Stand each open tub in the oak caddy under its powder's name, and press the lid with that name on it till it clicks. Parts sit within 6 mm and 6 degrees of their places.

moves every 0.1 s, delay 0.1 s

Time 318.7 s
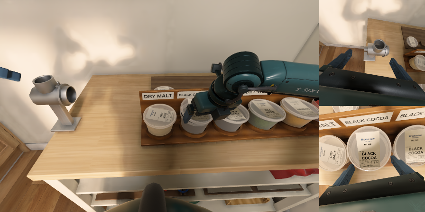C541 R535582331493594535598500521105e611533292 L402540326508571570599500489110e367556245 E498541

R500506500497500499500
R500507500
R499505501
R499502502
R499501504
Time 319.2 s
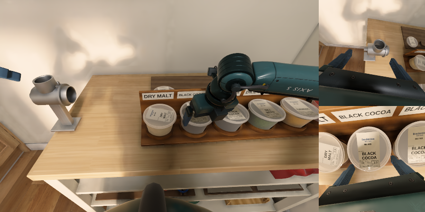C541 R535585331494595530598499521105e610534294 L402540326508571570599500489110e367556245 E498541

R499501504499500500500
R499501502496500499500
R500501500493500499500
R500500500494500499500
R500500500496500499500
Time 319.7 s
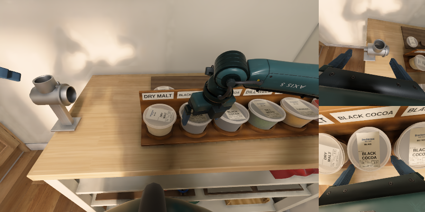C541 R535585332495597524598500521105e608534295 L402540326508571570599500489110e367556245 E498541

R500501500497500499500
hold
hold
hold
R500500500500500500510
hold
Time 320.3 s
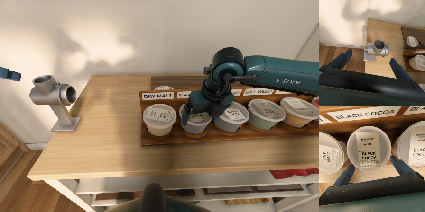C541 R535585332496598520598500521105e607534296 L402540326508571570599500489110e367556245 E498541

hold
hold
R501499499
R501497497
R501495496
R500494498
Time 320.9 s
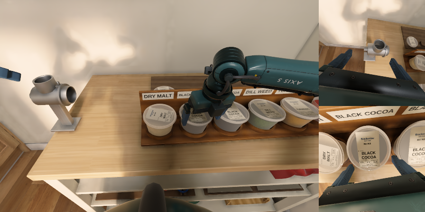C541 R535585332496598520598500521110e607534296 L402540326508571570599500489110e367556245 E498541

R499492503502500500460
R498489508505500501460
R497489511508500502460
R497491512509500503460e502494497
R498494512510500503460e503495496
